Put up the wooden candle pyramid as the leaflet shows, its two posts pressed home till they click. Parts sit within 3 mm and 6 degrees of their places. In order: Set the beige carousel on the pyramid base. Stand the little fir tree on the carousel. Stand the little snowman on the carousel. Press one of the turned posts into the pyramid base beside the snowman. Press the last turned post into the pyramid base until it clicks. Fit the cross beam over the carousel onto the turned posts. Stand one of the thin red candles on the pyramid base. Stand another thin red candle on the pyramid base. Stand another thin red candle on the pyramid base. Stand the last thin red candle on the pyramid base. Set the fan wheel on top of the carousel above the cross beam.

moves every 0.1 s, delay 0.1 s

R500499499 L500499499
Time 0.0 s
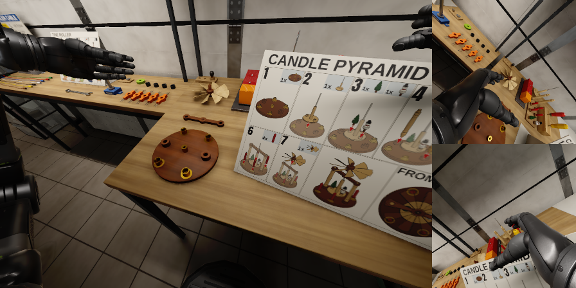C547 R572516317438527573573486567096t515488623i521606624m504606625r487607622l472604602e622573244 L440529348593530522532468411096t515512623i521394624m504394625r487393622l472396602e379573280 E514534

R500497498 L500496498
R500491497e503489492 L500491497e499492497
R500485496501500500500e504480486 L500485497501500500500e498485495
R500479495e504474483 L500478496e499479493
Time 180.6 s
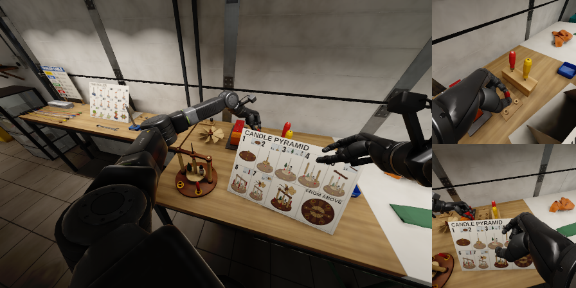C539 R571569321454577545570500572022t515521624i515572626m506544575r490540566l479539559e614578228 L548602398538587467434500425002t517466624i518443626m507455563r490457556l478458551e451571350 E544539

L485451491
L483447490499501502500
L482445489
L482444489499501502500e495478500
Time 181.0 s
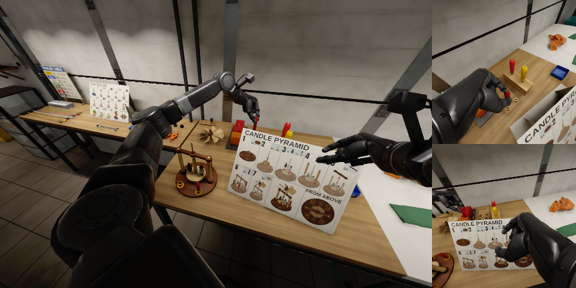C539 R572569321454577545570500572022t515521624i515572626m506544575r490540566l479539559e614578228 L542582395535587466434498425002t517466624i518443626m507455563r490457556l478458551e447564350 E544539

L482445489499501502500e497476500
L482444489499501502500
L482445489499501502500
L483445489499501502500
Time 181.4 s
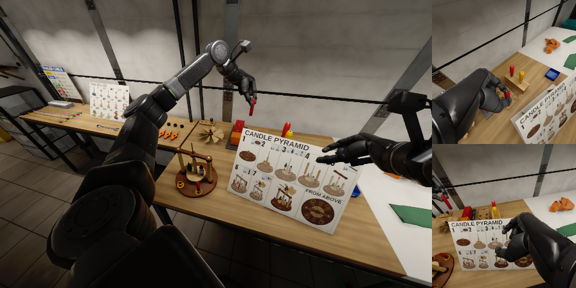C539 R572569321454577545570500572022t515521624i515572626m506544575r490540566l479539559e614578228 L534560391533587465433495426002t517466624i518443626m507455563r490457556l478458551e445555350 E544539

L482445489499501502500
L480446488499501502500
L476449487499501503500
L469453486e497475495
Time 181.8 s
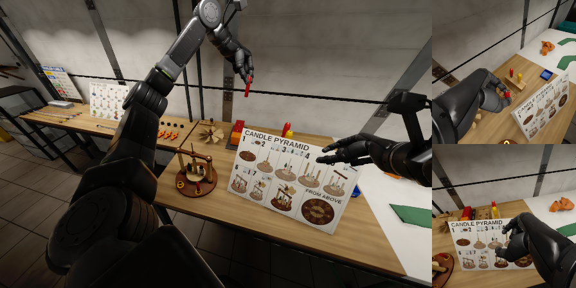C539 R572569321454577545570500572022t515521624i515572626m506544575r490540566l479539559e614578228 L526538387530588463433492427002t517466624i518443626m507455563r490457556l478458551e447545350 E544539

L461462484500497501500e483483493
L453473482501493500500e469495491
L447486481502490499500
L445497481503487498500
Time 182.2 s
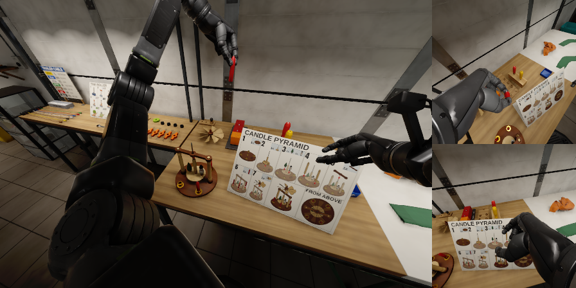C539 R571569321454577545570500572022t515521624i515572626m506544575r490540566l479539559e614578228 L509524381532588465438492422002t517466624i518443626m507455563r490457556l478458551e441538347 E544539

L445508482503486498500
L447514482503487498500
L448517483502488498500
L448518483502488498500t503482494i501519492
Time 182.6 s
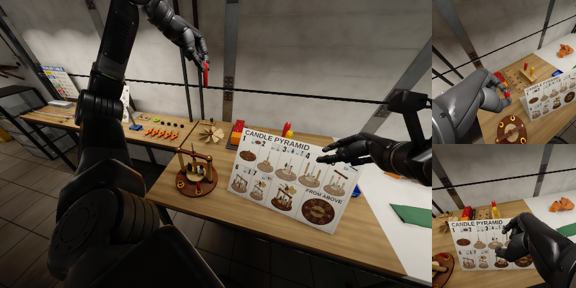C539 R572569321454577545570500572022t515521624i515572626m506544575r490540566l479539559e614578228 L487528374540588477454498411002t518466624i518443626m507455563r490457556l478458551e420547340 E544539

L448519483502488498500
L449521482503488498500
Re500500500 L452525481503487498500e458525449
L456531481502488498500e464527446
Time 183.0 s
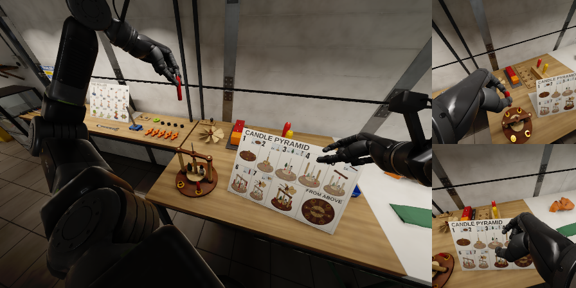C539 R572569321454577545570500572022t515521624i515572626m506544575r490540566l479539559e615578228 L466537368547588488470503404002t520466624i516443626m507455563r490457556l478458551e400556323 E544539

L462537482502492498500t499483494e469529442
L470543482501498499500e478529446
L480548483499506500500
L488550485497512501500
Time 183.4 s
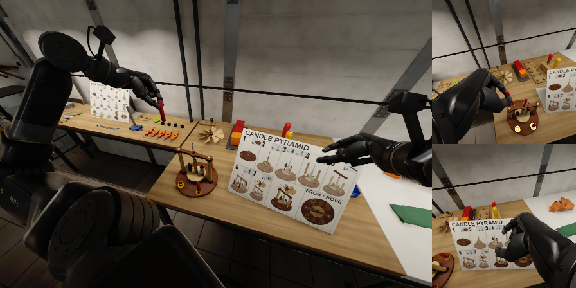C539 R572569321454577545570500572022t515521624i515572626m506544575r490540566l479539559e615579228 L451554361550587494479506402002t519466624i516443626m507455563r490457556l478458551e387568300 E544539

L496547488497513501500
L502541490497512501500e499517482
L504531493498508501500t498483494
L503520496499505500500
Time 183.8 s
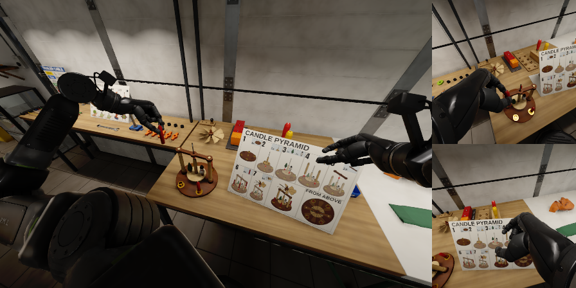C539 R572569321454577545570500572022t515521624i515572626m506544575r490540566l479539559e615578228 L449573355547586482462501408002t519466624i516443626m507455563r490457556l478458551e385576288 E544539

L502509498
L501502499500501500500
hold
hold
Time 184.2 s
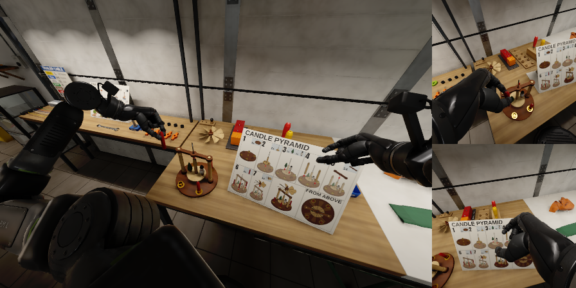C539 R572569321454577545570500572022t515521624i515572626m506544575r490540566l479539559e615578228 L449577355546586480459501409002t518466624i516443626m507455563r490457556l478458551e385578285 E544539

hold
Lt498483494
L502499500
L503499501
hold
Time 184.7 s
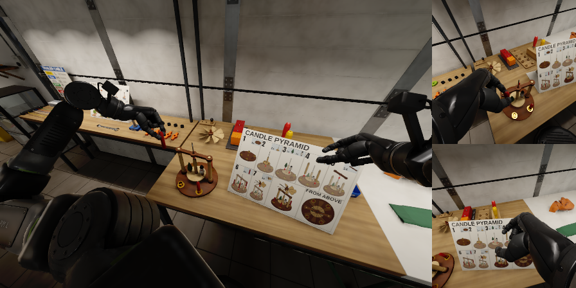C539 R572569321454577545570500572022t515521624i515572626m506544575r490540566l479539559e615578228 L449577355546586480459501409002t517466624i516443626m507455563r490457556l478458551e385578285 E544539

hold
hold
L508500498500501501500
L516501496500503501500
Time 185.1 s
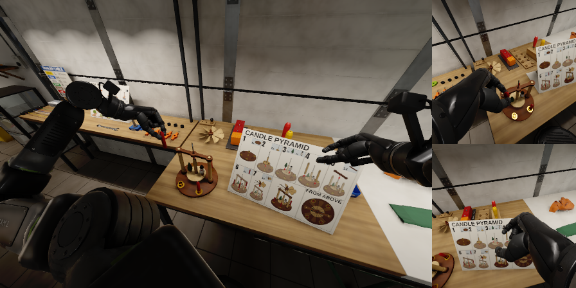C539 R572569321454577545570500572022t515521624i515572626m506544575r490540566l479539559e615578228 L450577355546586480459501409002t516466624i516443626m507455563r490457556l478458551e385578286 E544539

L528503493500505501500
L536504492500506500500
L545505490500508500500e504495520
L549506488500509500500e506493524
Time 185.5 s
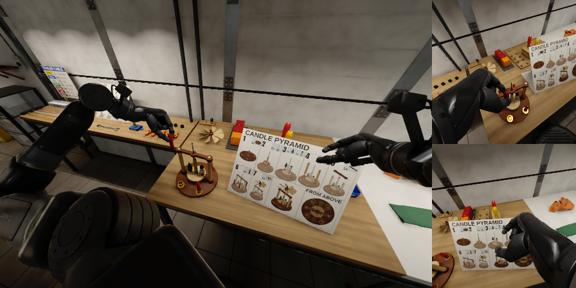C539 R572569321454577545570500572022t515521624i515572626m506544575r490540566l479539559e615578228 L459578353544587477453500412002t516466624i516443626m507455563r490457556l478458551e385576289 E544539

L550511486500511501500e505491524
L544518483500512501500e505491520
L529530480498513500500e501500505
L512538478497512498500
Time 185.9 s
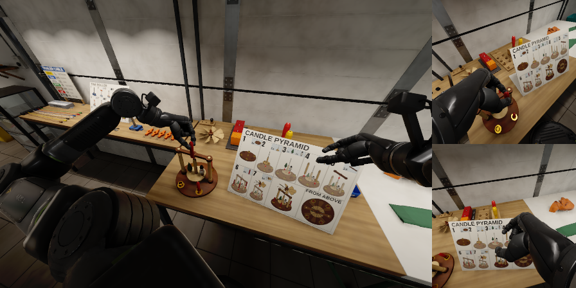C539 R572569321454577545570500572022t515521624i515572626m506544575r490540566l479539559e614578228 L478583347539587471440499420002t516466624i516443626m507455563r490457556l478458551e387573299 E544539

L494543479496511498500
L482544481496510498500
L475542487497510498500e496514472
L473541494498508499500e498514476
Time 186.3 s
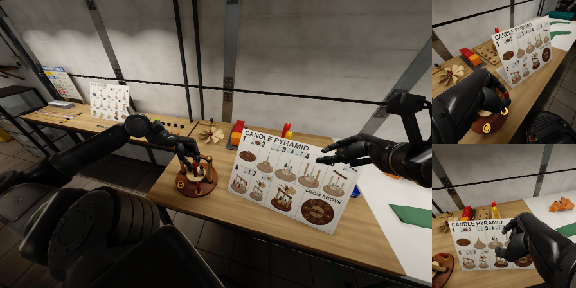C539 R572569321454577545570500572022t515521624i515572626m506544575r490540566l479539559e615579228 L478601338535585460428497431002t516466624i516443626m507455563r490457556l478458551e386576291 E544539

L471534507500499500500e499512478
L469527519502490501500e499508479
L468520528503486501500e499505484
L471516532503485502500e500505491
